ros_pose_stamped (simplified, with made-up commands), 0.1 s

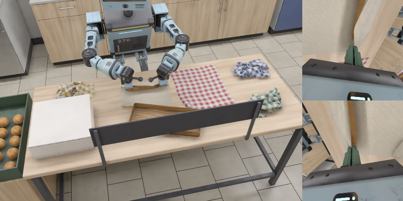R 532 -85 67, -44 2 -90, 90 -1 -44, 2. L 550 137 66, -45 0 -89, -89 1 45, 2. Base. Camera 1980 -170 1386, -69 11 -71, 20 98 -3
right_pose: {position: {x: 0.5319, y: -0.0849, z: 0.0675}, orientation: {x: -0.692, y: -0.686, z: 0.153, w: 0.165}}
right_gripper: {position: 0.0019}
left_pose: {position: {x: 0.5497, y: 0.1372, z: 0.0661}, orientation: {x: 0.685, y: -0.691, z: -0.163, w: 0.163}}
left_gripper: {position: 0.0019}
base: {forward: 0.0000, left: 0.0000, turn_left: 0.000}

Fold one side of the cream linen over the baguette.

right_pose: {position: {x: 0.5394, y: -0.0849, z: 0.0553}, orientation: {x: -0.690, y: -0.682, z: 0.166, w: 0.176}}
right_gripper: {position: 0.0000}
left_pose: {position: {x: 0.5549, y: 0.1366, z: 0.0489}, orientation: {x: 0.683, y: -0.689, z: -0.171, w: 0.175}}
left_gripper: {position: 0.0000}
base: {forward: -0.0001, left: -0.0002, turn_left: 0.000}
